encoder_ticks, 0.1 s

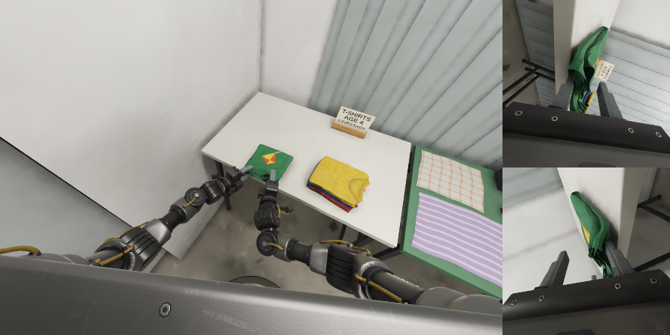R joints 25 0 -85 61 68 -32 -51, 578 -31 56, 97 -4 -24, -24 11 -97, 62. L joints 18 13 -34 65 -15 6 -70, 618 68 34, 72 -64 -25, 24 -11 96, 39. Torso joints 845. Base. Head 6 54. Camera 123 8 751, 59 6 -81, 10 -99 0
2329,2047,1082,2744,2817,1680,1467,62,2256,2195,1658,2784,1875,2119,1256,39,845,0,0,2048,2116,2662

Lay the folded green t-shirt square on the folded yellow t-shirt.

2328,2047,1082,2744,2817,1681,1467,62,2255,2193,1656,2774,1877,2127,1252,34,845,0,0,2048,2115,2662
